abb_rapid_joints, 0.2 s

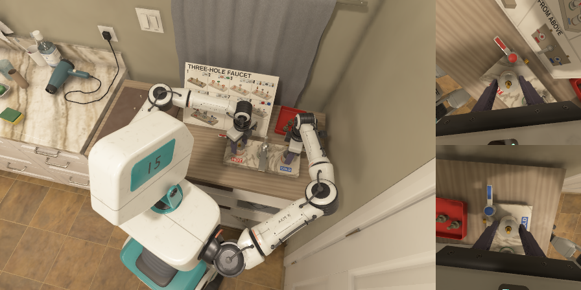R joints 108 29 -117 70 112 -80 109, 572 -217 72, 0 0 -100, -96 -28 0, 59. L joints 104 6 -104 75 -73 82 -35, 490 -11 72, 0 0 -100, 98 -19 0, 59. Torso joints 294. Base. Camera -54 -275 1115, 41 29 -86, 56 -83 -1
T_ROB_R: MoveAbsJ [108.4,28.6,-116.6,69.7,111.5,-79.9,109.0], vmax, fine, tool0;
T_ROB_R: g_MoveTo 59.4;
T_ROB_L: MoveAbsJ [104.4,5.8,-104.5,75.0,-72.7,81.6,-35.1], vmax, fine, tool0;
T_ROB_L: g_MoveTo 59.0;
Set_torso [293.8];
Set_base [0.0,0.0,0.0];

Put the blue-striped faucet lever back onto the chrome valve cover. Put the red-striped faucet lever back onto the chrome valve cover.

T_ROB_R: MoveAbsJ [111.3,28.2,-116.0,68.6,113.2,-83.1,108.3], vmax, fine, tool0;
T_ROB_L: MoveAbsJ [107.4,6.0,-102.4,73.9,-70.5,85.1,-35.6], vmax, fine, tool0;
Set_base [0.0,0.1,0.0];
